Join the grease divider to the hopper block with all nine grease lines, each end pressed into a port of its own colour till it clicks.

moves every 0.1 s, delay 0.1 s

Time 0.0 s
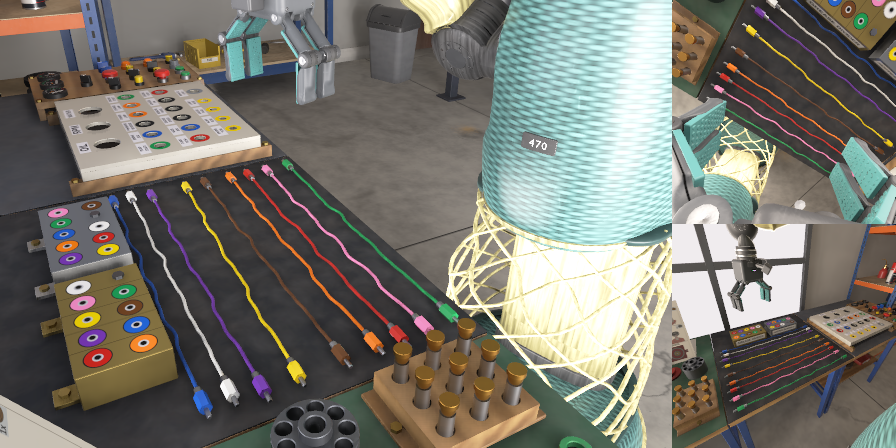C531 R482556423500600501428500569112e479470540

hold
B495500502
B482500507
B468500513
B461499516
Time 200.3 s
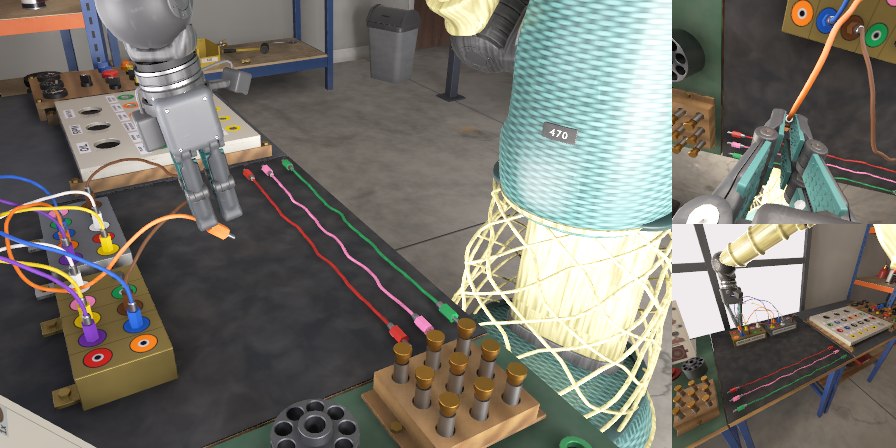C531 R463581397511599505456500590008e499477498

R483493487491500518500e519485501
R483497487491500518500e519486499
R483499488491499517500e523486494
R485500489491499518500e528485491
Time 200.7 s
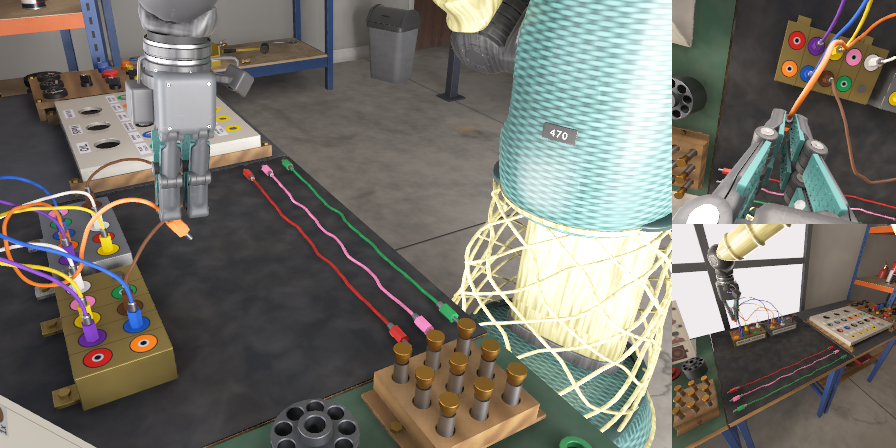C531 R455578392485599492456500590008e508470497

R488502490491499518500
R490502492491499518500
R492506494491499518500
R494519495492499516500
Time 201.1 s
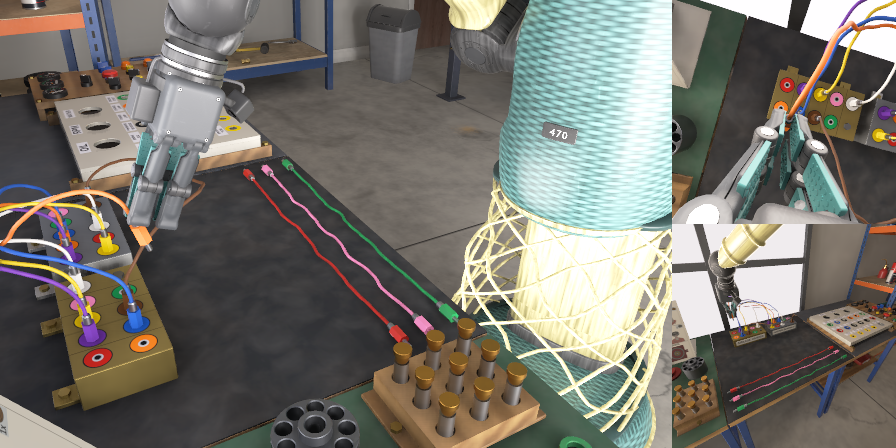C531 R449578388460589479454500589008e523465490

R496534495494500513500
R497544497496500508500
R499545500
R500539501
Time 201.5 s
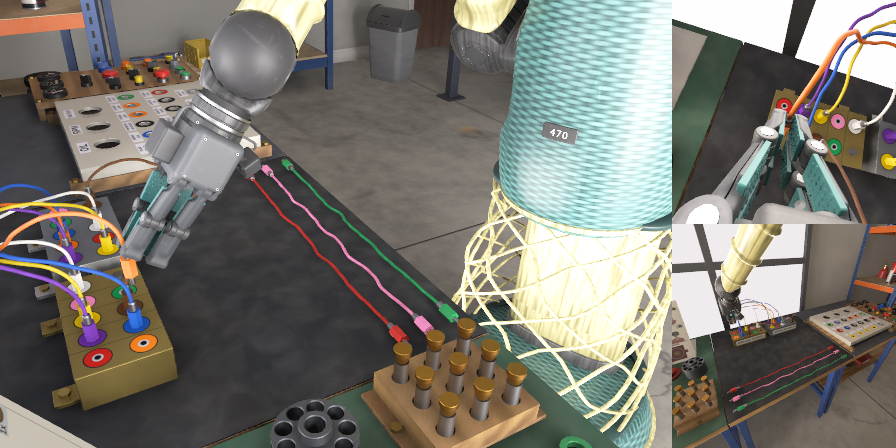C531 R447592386447580472454500589008e537471473

R501532501
R501523500
R501514500
hold
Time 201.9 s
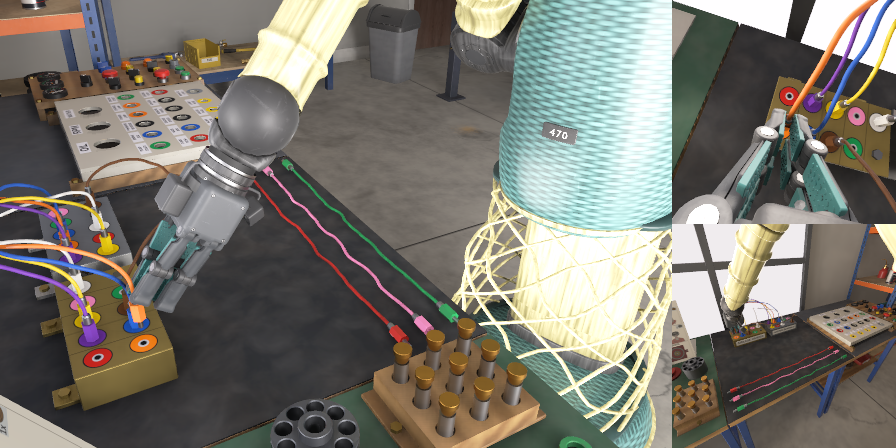C531 R447605386447580472454500589008e539476465

R500502500
hold
hold
R500503500499500499500
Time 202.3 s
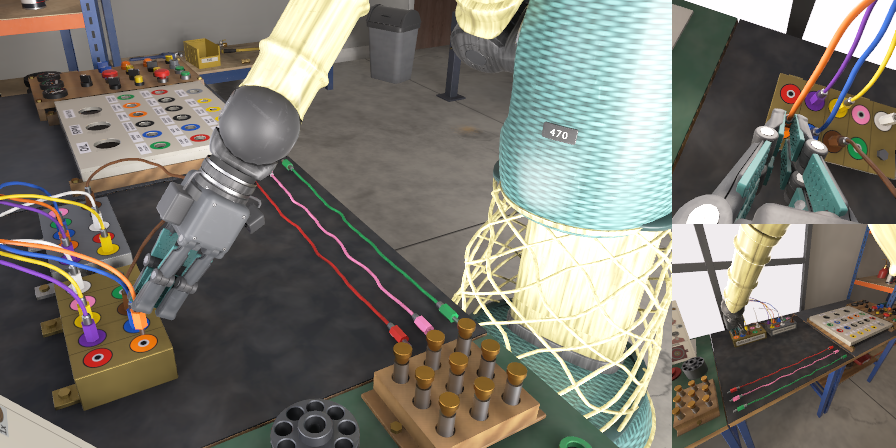C531 R447606386447580472454500589008e539477465

R499507500498499498500
R499508500
R500506500
R501505500
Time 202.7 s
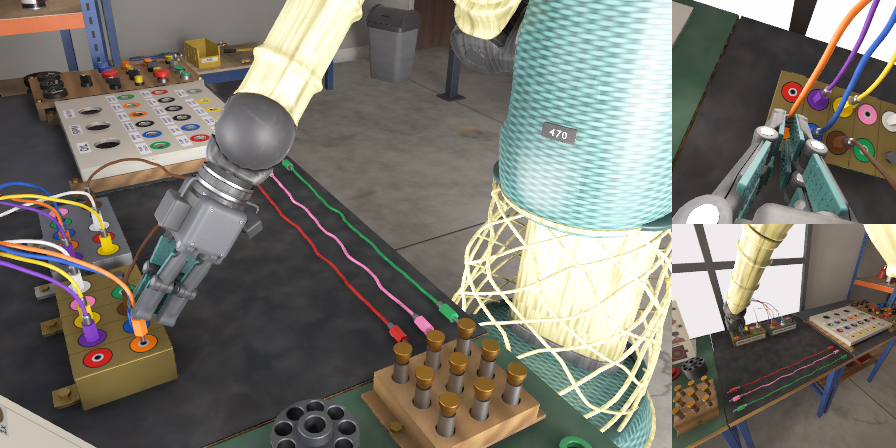C531 R447609386449580470453503588008e537478465

R501506500
hold
hold
hold
